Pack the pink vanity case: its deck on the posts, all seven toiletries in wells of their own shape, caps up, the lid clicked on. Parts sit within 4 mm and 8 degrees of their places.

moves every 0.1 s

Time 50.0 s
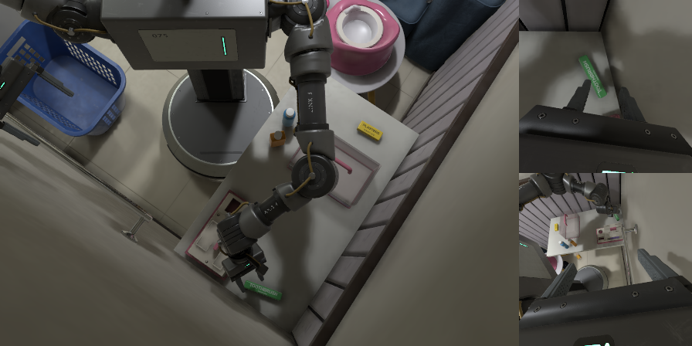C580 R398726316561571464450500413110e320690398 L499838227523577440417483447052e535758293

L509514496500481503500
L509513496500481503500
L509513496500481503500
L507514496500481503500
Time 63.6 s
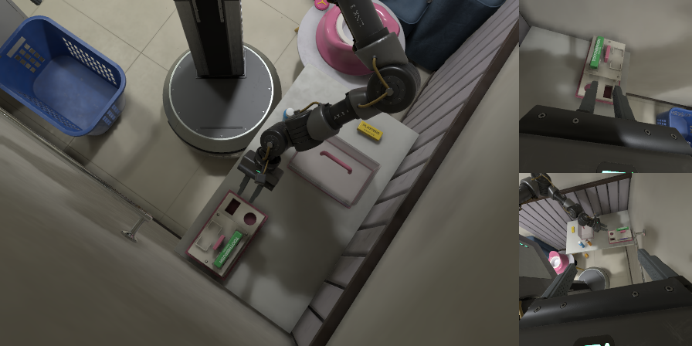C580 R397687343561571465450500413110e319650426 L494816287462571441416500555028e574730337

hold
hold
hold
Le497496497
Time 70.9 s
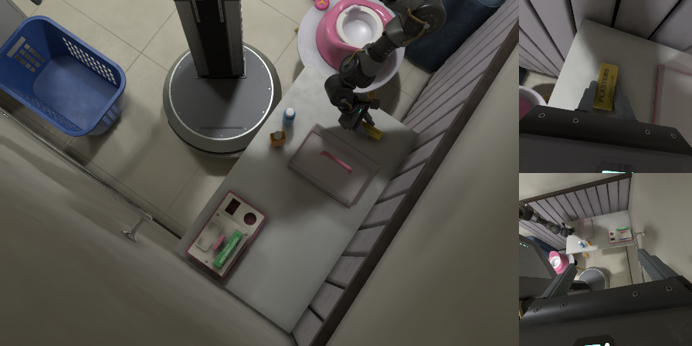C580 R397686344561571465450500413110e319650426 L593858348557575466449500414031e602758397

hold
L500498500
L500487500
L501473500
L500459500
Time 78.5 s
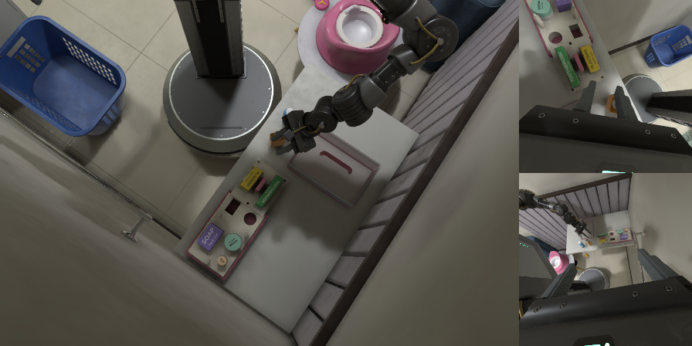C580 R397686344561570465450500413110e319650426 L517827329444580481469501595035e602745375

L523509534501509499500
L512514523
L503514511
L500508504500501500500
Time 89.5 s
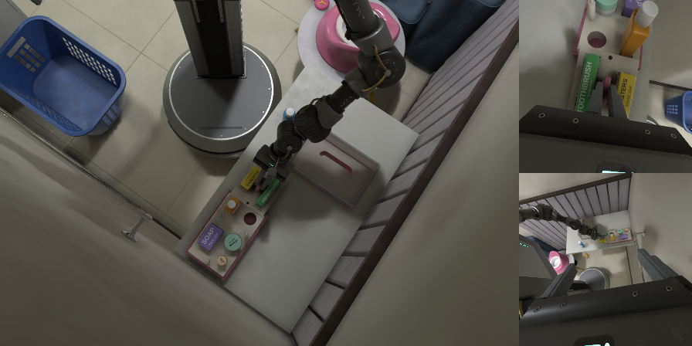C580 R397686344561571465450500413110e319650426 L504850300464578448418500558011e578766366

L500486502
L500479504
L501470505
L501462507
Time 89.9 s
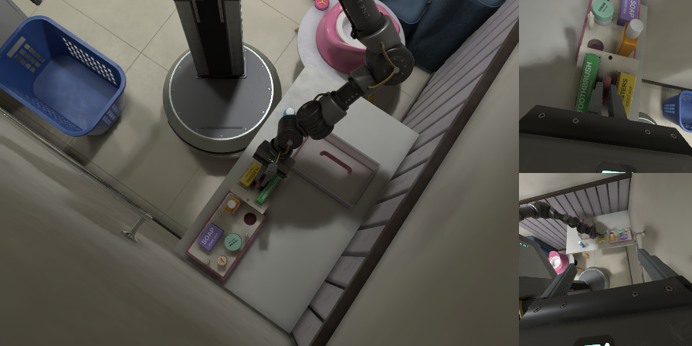C580 R397686344561571465450500413110e319650426 L505841302464578448418500557011e582763366

L497458500501500500500
L490459490502500499500
L482464477502500498500
L476472467503500498500
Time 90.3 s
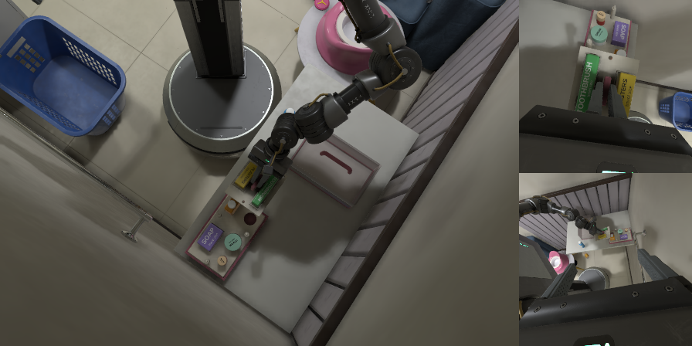C580 R398686344561571464450500413110e319650426 L501827299465579450418500558011e583756360

L473481460504499497500
L472486456505499497500
L471491456504500497500
L471492455504500497500
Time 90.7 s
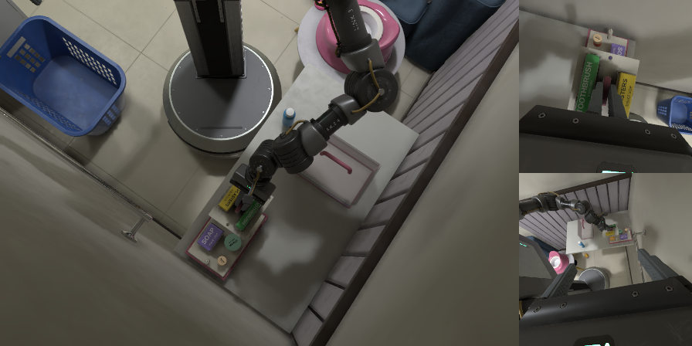C580 R397686344561571464450500413110e319650426 L489821279468584455418500557011e567752344

L472495457504499497500
L473496458504499497500
L474500461503500497500
L477504464503500497500
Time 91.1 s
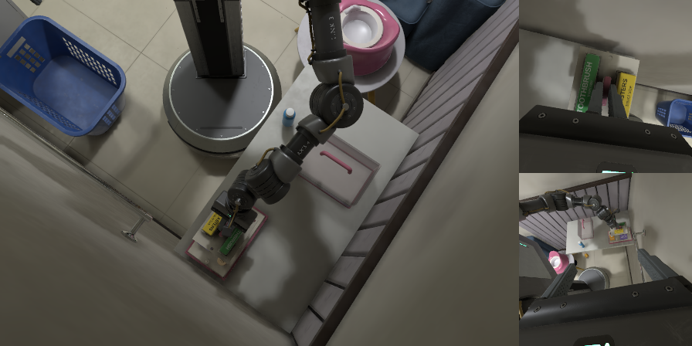C580 R397686344561571464450500413110e319650426 L478820263472587460418499557011e546747333

L482510472502499498500
L488514480501499499500
L495514490
L499508496
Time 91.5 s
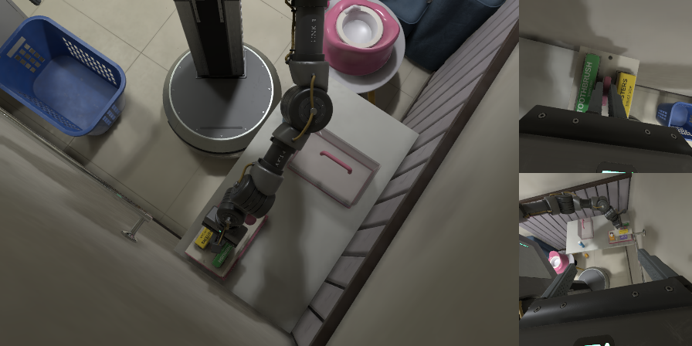C580 R397686344561571465450500413110e319650426 L474825255473588462417499556011e529744329

hold
hold
hold
L500508500500500499500
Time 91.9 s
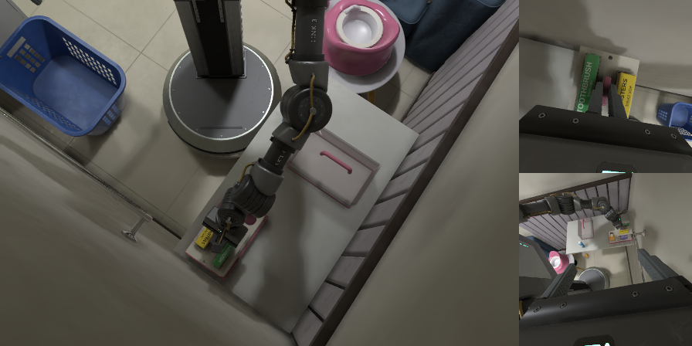C580 R397686344561571465450500413110e319650426 L474826255473588461417500556011e528745329

L500517500499501499500
L500522501
L501520501
L501515500
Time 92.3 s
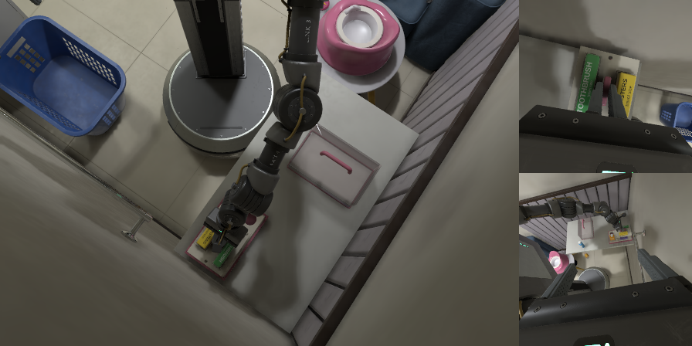C580 R397686344561571465450500413110e319650426 L474834255474588461418501557011e524747331

L500512500
L500508500
L500507500
L500506500
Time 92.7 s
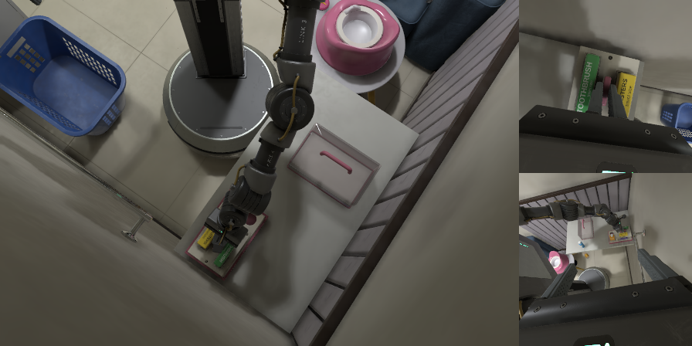C580 R397686344561571465450500413110e319650426 L474838255474588461418501557011e520749332

L500506501
L501504500
L500503500
hold
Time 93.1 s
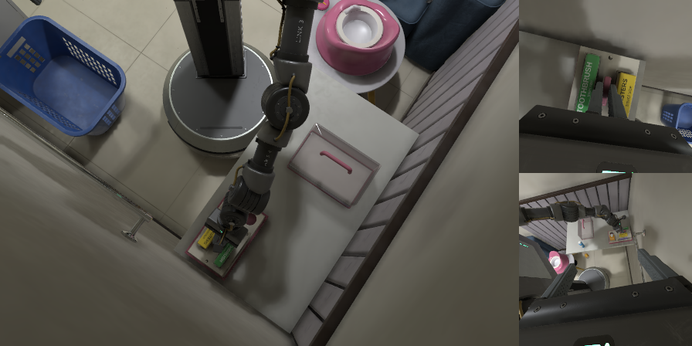C580 R397686344561571465450500413110e319650426 L474839255474588461418501557011e517749332

hold
hold
L501501500500500500510
L501501500500500500506
hold
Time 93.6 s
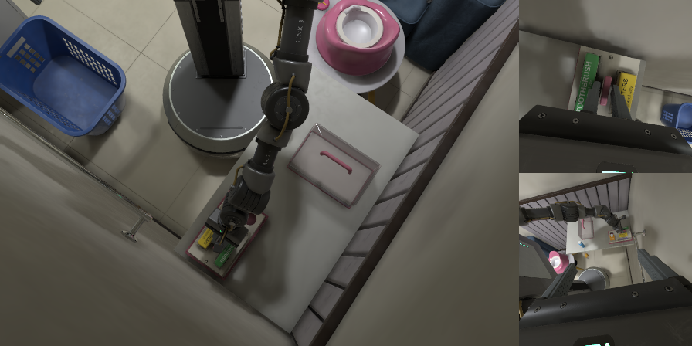C580 R397686344561571465450500413110e319650426 L474840256473588461418501557021e517750332

hold
hold
hold
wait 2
L500494501
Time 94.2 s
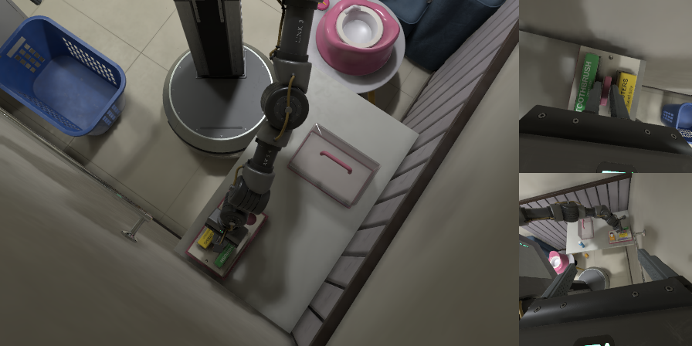C580 R397686344561571465450500413110e319650426 L474840256474588461418501557017e517750332

L502482503
L507474511500499500500
L514473523
L520480536499498501500
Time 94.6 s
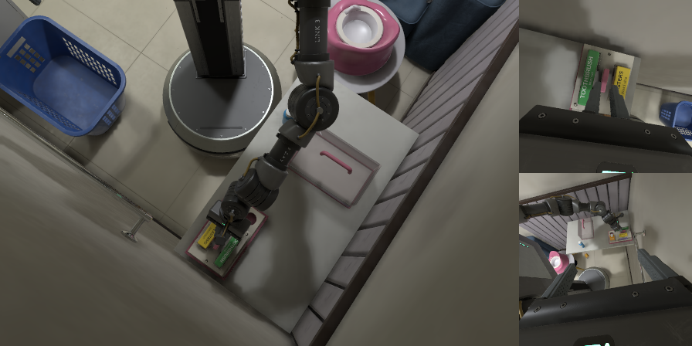C580 R397686344561570465450500413110e319650426 L477830262474588460417501556017e533749332

L524487545498497502500
L525493551498495502500
L525495551498495502500
L525497551498495502500
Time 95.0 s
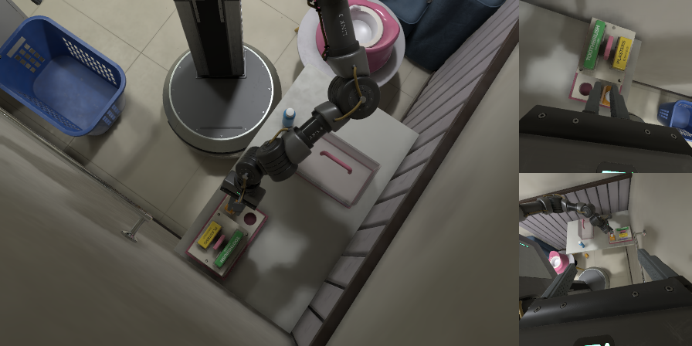C580 R397686344561570465450500413110e319650426 L487827281475586455414501551017e557754340

L525499551498495502500
L525499551498495502500
L526499551497494502500
L526500551497494502500
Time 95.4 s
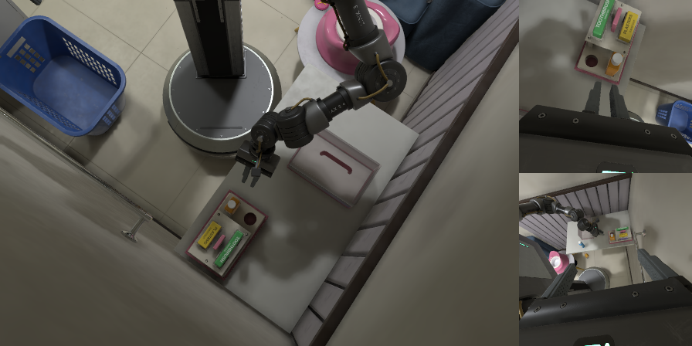C580 R397686344561570465450500413110e319650426 L497826302476583450410501543017e574757353

L526500551497495502500
L526500551497495502500
L525500551497495502500
L524501550497495501500
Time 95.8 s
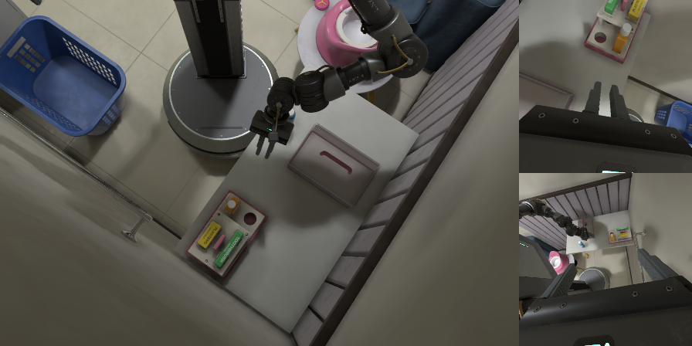C580 R397686344561570465450500413110e319650426 L506825320477581445407500538017e589759370

L525500549497494501500e525515564
L525500548497494501500e517521575
L526501548496495501500
L527502547496495501500
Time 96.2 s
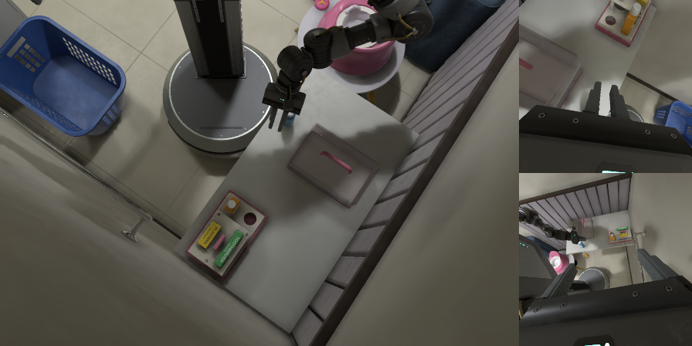C580 R397686344561571465450500413110e319650426 L515825339480578441405499531017e596765396

L529503547495494500500e502510569
L528504546496494500500e502504563
L525506543496495500500e504496550
L520508534
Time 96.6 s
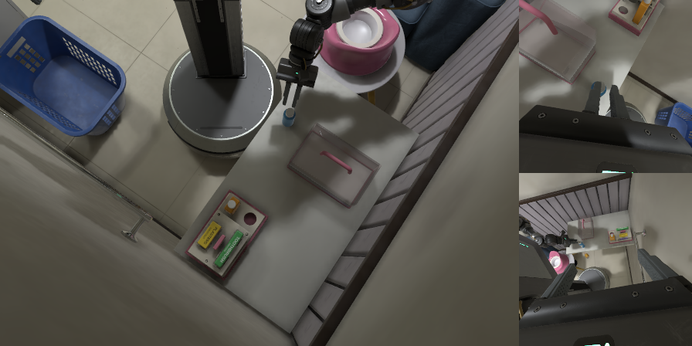C580 R397686344561570465450500413110e319650426 L526826360484575436403499524017e598765419

L513512521
L507514509499499500500
hold
hold
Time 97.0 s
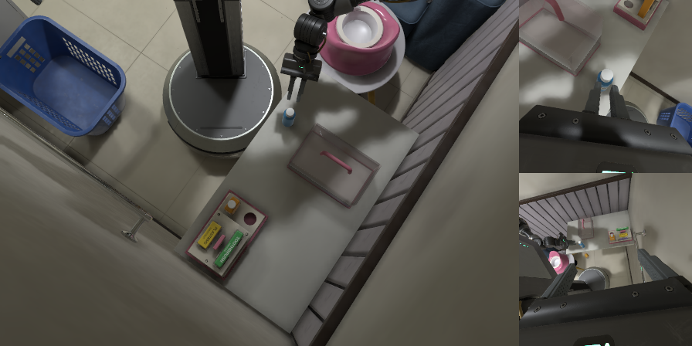C580 R397686344561571465450500413110e319650426 L529830364484574435403499523017e599763424

hold
L500500500
L500501500500500500540
L500502499500500499540
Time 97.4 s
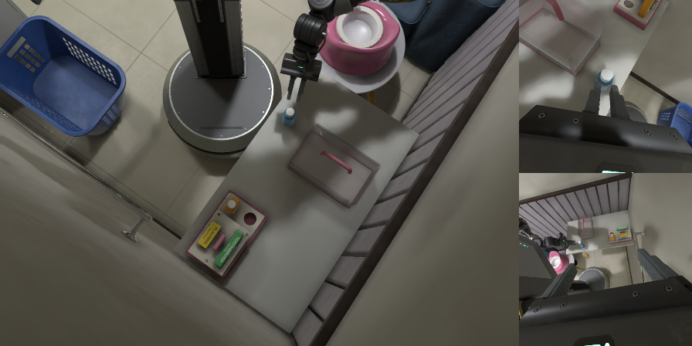C580 R397686344561571464450500413110e319650426 L529830364484574435403500523017e599764424

L499503497500500499540
L499505496500500500536
L499505495
L499505496
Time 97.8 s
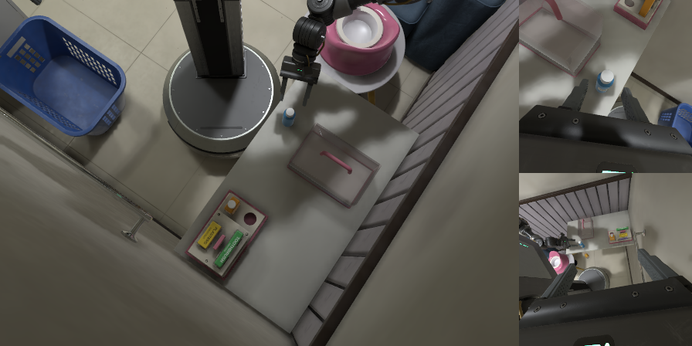C580 R397686344561571465450500413110e319650426 L528832362485574435403500523060e599764423

L499505496
L498511493
L497517489
L496524484
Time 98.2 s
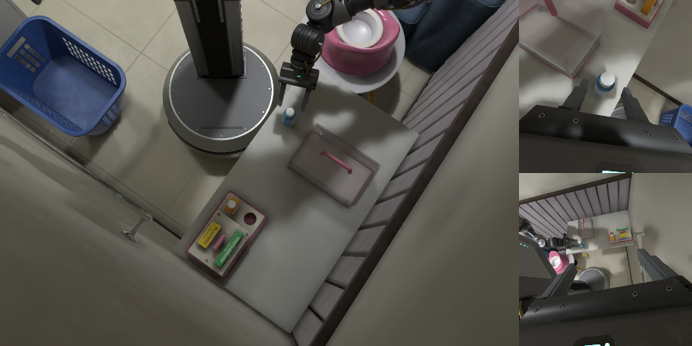C580 R397686344561571464450500413110e319650426 L528838359485574435403500523060e597766420

L495527482
L496524484
L498516490
L499508495
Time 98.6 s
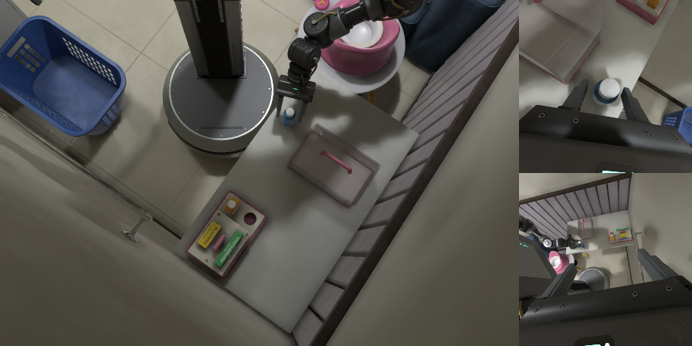C580 R397686344561571465450500413110e319650426 L526846353485574435403500523060e594770416

hold
hold
hold
L500500500500500499460
L500500500500500499460
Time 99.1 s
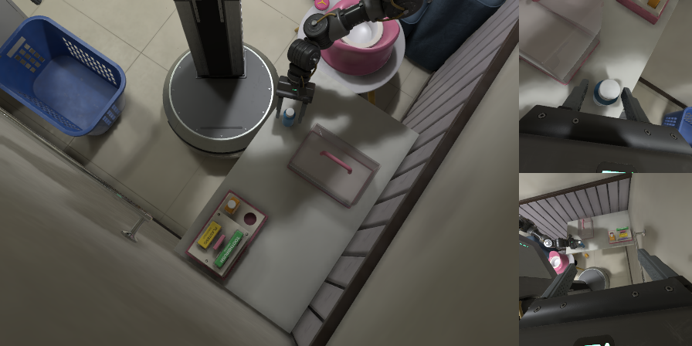C580 R397686344561571465450500413110e319650426 L526846353485574435403500523058e594770416

L500500500500500500460
L500500500500500500460
L500499500500500500490
L500490500500500500490
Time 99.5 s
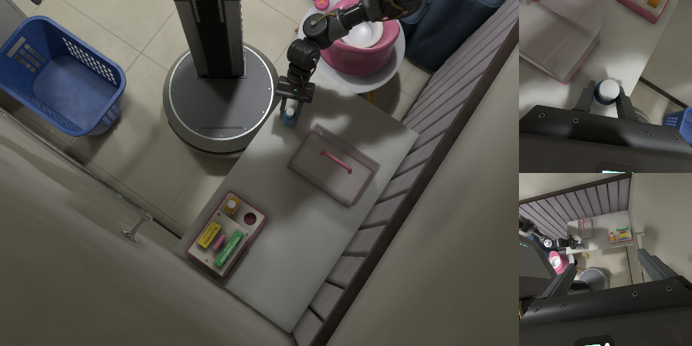C580 R397686344561571465450500413110e319650426 L526846353485574435403501523036e593770416

L500478498500500500490
L496469488500501500500
L490466476
L486468463500502500500e501497470
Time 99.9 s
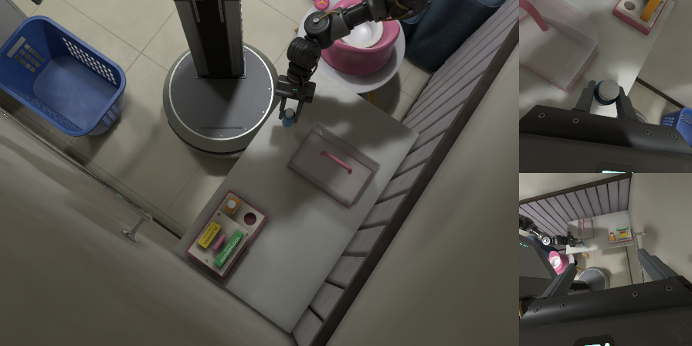C580 R397686344561571464450500413110e319650426 L525837350485574435403501523036e596768413

L482472456e499497460
L481477451500502500500
L480480450500502500500
L480482449500503501500
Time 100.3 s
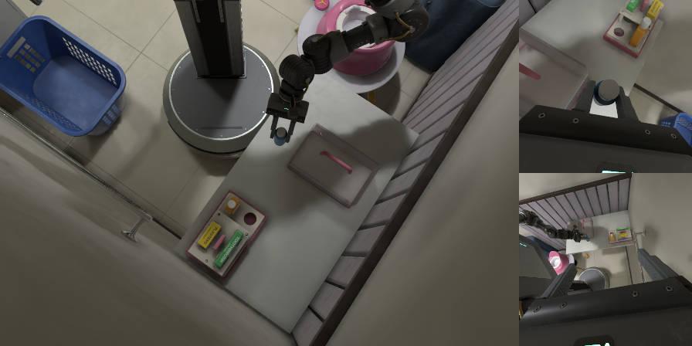C580 R397686344561571464450500413110e319650426 L518827332483575435403501526036e594767396

L480483448
L480485449500502500500
L480486448500502500500
L480487448501503500500
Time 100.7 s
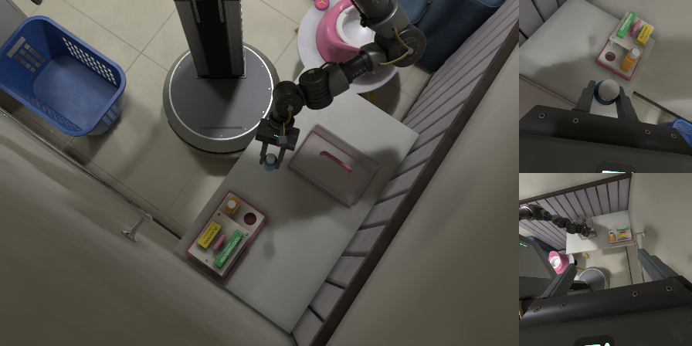C580 R397686344561571464450500413110e319650426 L510821311481574435404501528036e588764377

L479488449501503500500
L479489450
L480490450500502500500
L482493453500502500500
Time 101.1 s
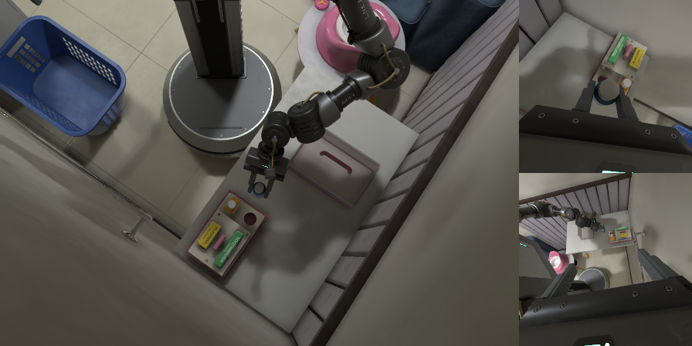C580 R397686344561571464450500413110e319650426 L502815287479574437405500532036e577763361

L483496457500502500500
L487503468
L492509479
L496510490
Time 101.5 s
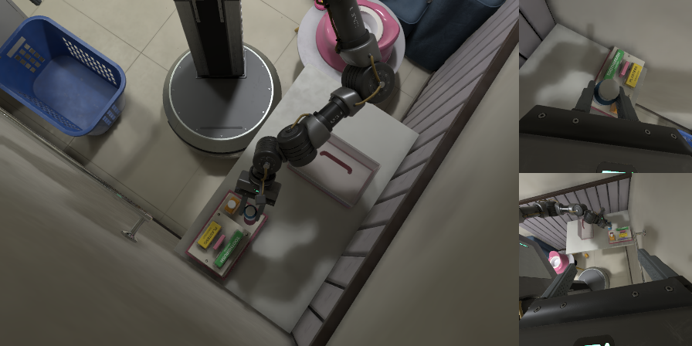C580 R397686344561571465450500413110e319650426 L496816273478575437406500533036e568762353

L499504497
hold
hold
hold
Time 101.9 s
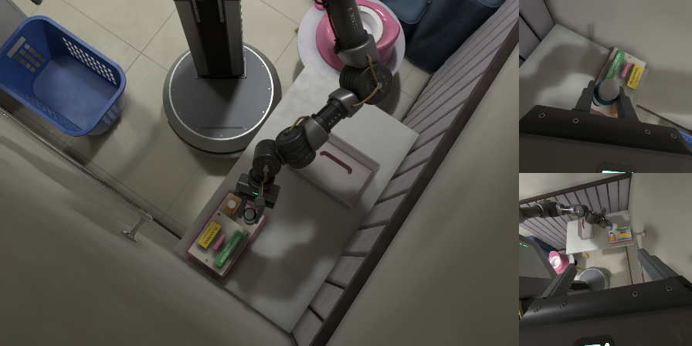C580 R397686344561571465450500413110e319650426 L496817272478574437406500533036e567762352

L500509500
L500518500
L500526501
L500528500
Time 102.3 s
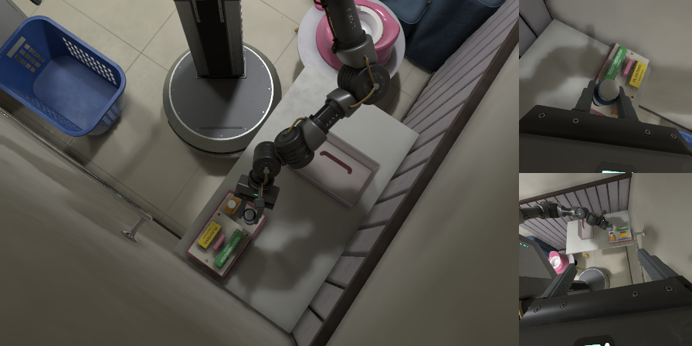C580 R397686344561571465450500413110e319650426 L496822272478575437406500533036e566764353

L500532501
L500531501
L500526501
L500519500
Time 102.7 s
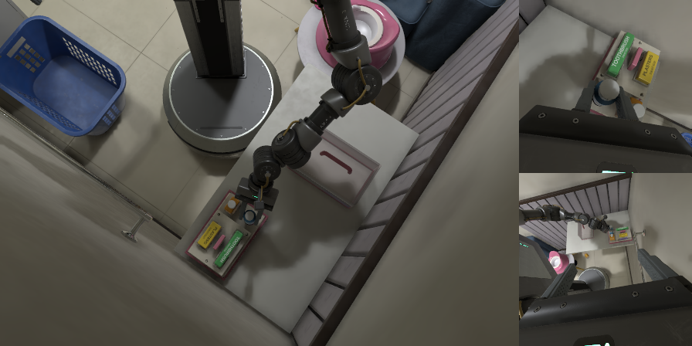C580 R397686344561571465450500413110e319650426 L496836272478574437406500533036e562768355

L500513500
L500508501
L500507501
L500507500
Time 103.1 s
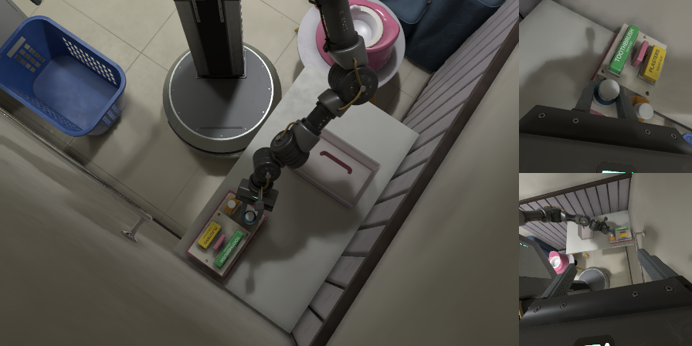C580 R397686344561571465450500413110e319650426 L496840272478574437406500533036e560769355

L500508500
L501509500
L500508500
L500505500
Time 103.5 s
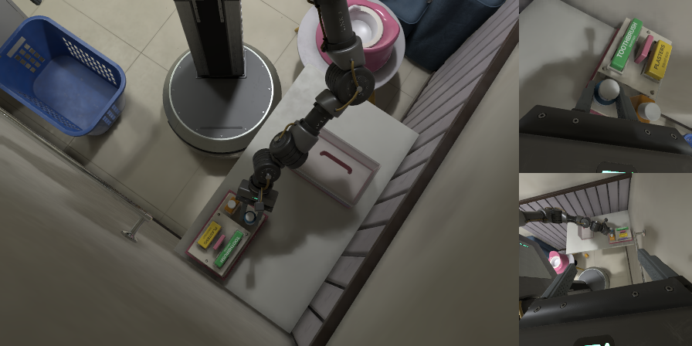C580 R397686344561571465450500413110e319650426 L496844272478575437406500533036e559770356

hold
L500501501
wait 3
L500500500500500500516
hold
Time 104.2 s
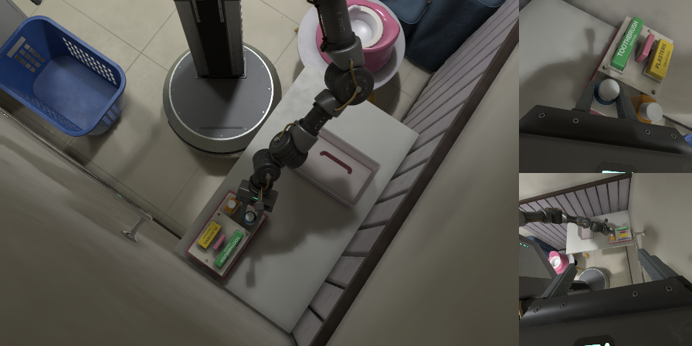C580 R397686344561571465450500413110e319650426 L496844272478574437406500533036e559770356

hold
hold
L500498501
L501487504
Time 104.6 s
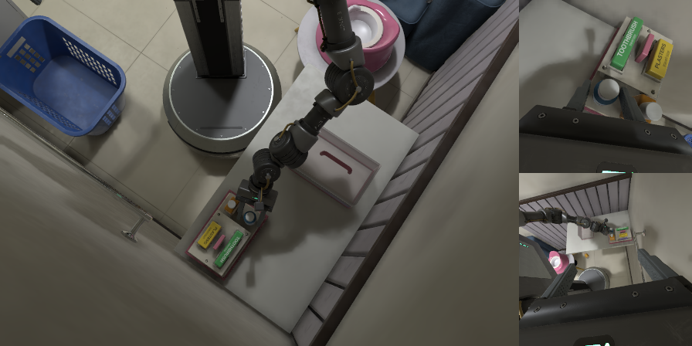C580 R397686344561571465450500413110e319650426 L496844273478574437406500533052e559770356

L503474508
L506461512
L509455516500499500500
L516460520500493500500
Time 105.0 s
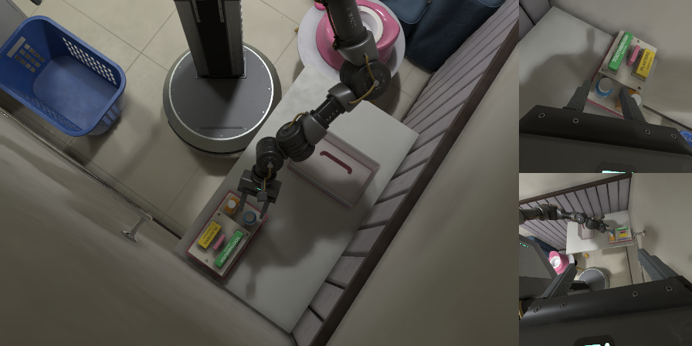C580 R397686344561570465450500413110e319650426 L498831277478574437406500533052e568766357

L525470522500486500500
L529482523499481500500
L530489521499479500500
L531494521499479500500
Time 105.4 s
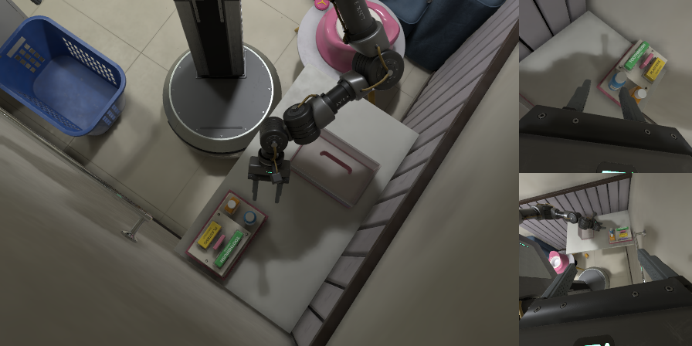C580 R397686344561570465450500413110e319650426 L508821286493574433401500511052e576766364

L531494521499479500500
L531495521499479500500
L531495521500479500500
L532496521499479500500
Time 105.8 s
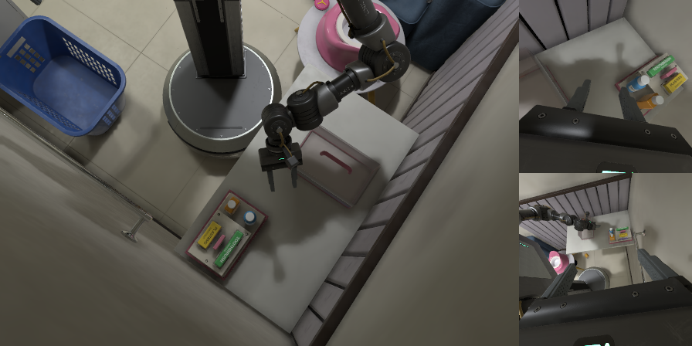C580 R397686344561571465450500413110e319650426 L522819296515573433402500478052e580767370

L531496522499479500500
L531496521499479499500
L531498522500479499500
L532498522499479499500
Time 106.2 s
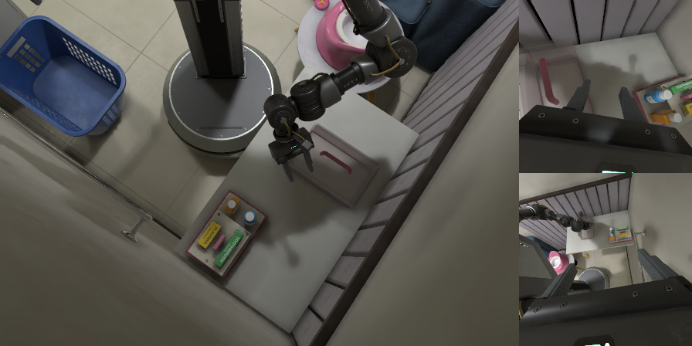C580 R397686344561571465450500413110e319650426 L533818304532572438411500454052e584765372

L531498522499479500500
L531498521500479499500
L532499522500479499500
L533501521499480499500
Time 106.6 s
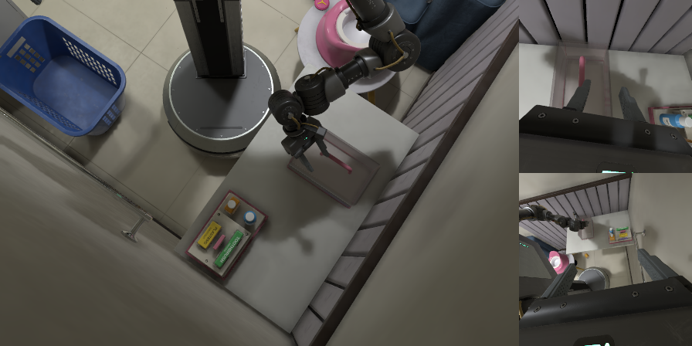C580 R397686344561571465450500413110e319650426 L547817314550571451431500428052e587766377

L533504519499481499500
L528508512500486499500
L522512505500492500500
L513509501500497500500
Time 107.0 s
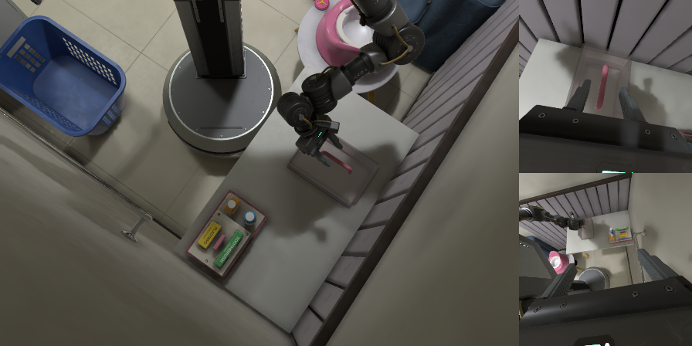C580 R397686344561571465450500413110e319650426 L557820318558571460443500418052e589766381

hold
hold
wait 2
L504507497500500500482
L508514494
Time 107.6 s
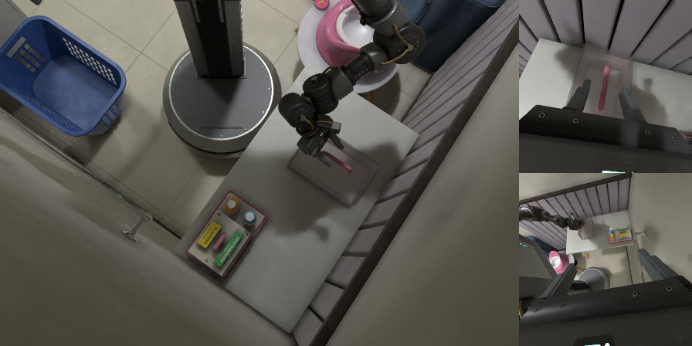C580 R397686344561571465450500413110e319650426 L559822318558571460444500417051e590766382

L510517493
L510516493
L510517493
L510517493
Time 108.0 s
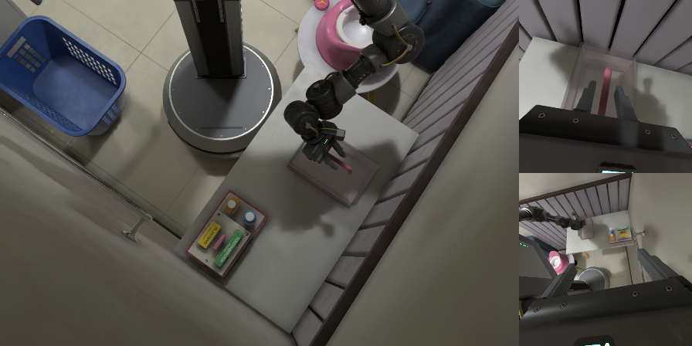C580 R397686344561571465450500413110e319650426 L563829315559571460444500417034e589767382

L508514494
L506509496
L503505499
L501502500
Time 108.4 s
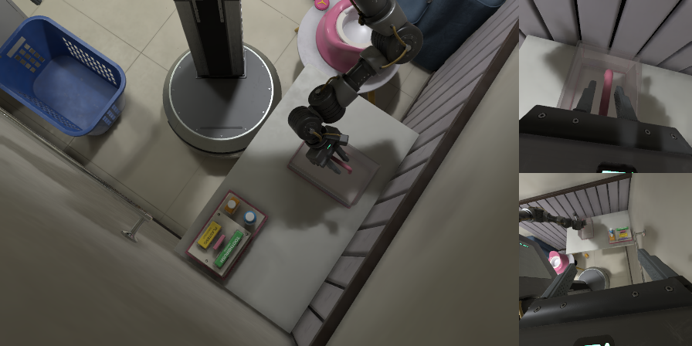C580 R397686344561571465450500413110e319650426 L565833313558571460444500417034e589767382

hold
hold
L500499500500500500466
hold
L500500500
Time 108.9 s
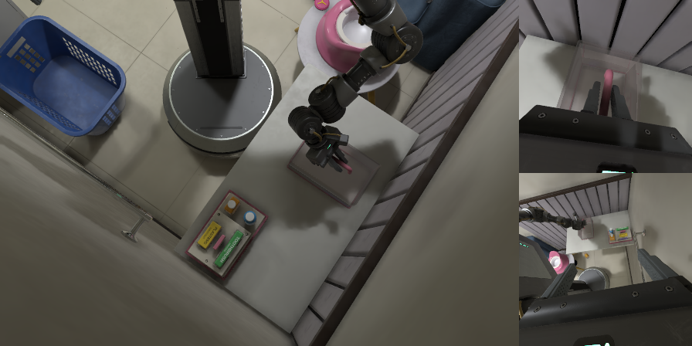C580 R397686344561571465450500413110e319650426 L565833313558571460444500417020e589767382

hold
hold
hold
L499494500
L499483500
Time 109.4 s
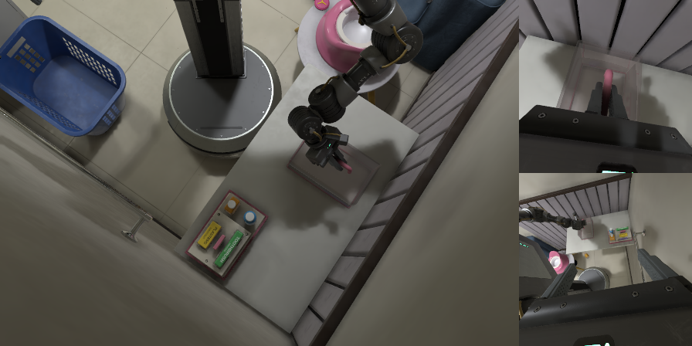C580 R397686344561571465450500413110e319650426 L565832313558571460444500417013e589767382

L493471495500503500500
L483466489500508500500
L474466483500513500500e500494488
L469471479500517500500e498495486
